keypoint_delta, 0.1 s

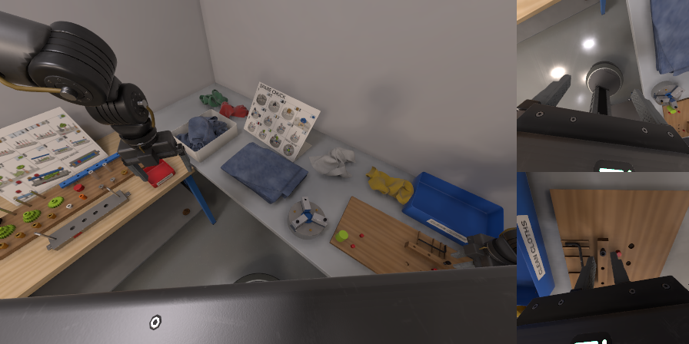R 697 667 111, 0 100 0, -39 0 -92, 28. L -259 390 293, 0 100 0, 96 0 28, 110. Base. Camera 760, 0 80 60, 100 0 0

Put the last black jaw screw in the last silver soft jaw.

R500512500 L500500500 B500500500
